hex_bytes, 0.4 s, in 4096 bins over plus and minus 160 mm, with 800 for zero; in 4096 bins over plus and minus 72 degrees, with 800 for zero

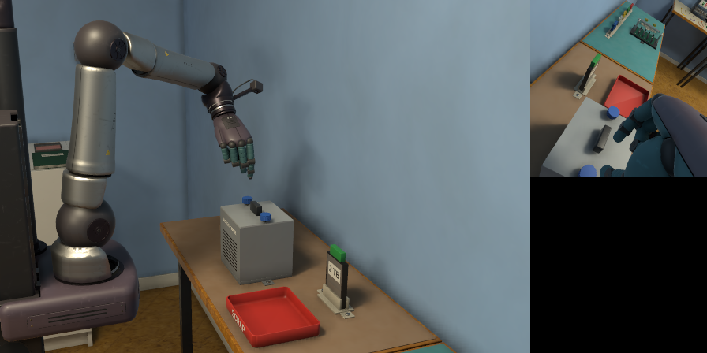R -38 422 1429, 17 98 6, 35 0 -94, 17, tips 15 24 124, 16 69 125, 6 43 74, -10 40 66, -22 39 59. Camera 1493, 0 29 96, 100 -1 0

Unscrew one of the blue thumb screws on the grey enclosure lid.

7FF79F8CA7EF78A925D1C800800800800800800800800800800800800800800800
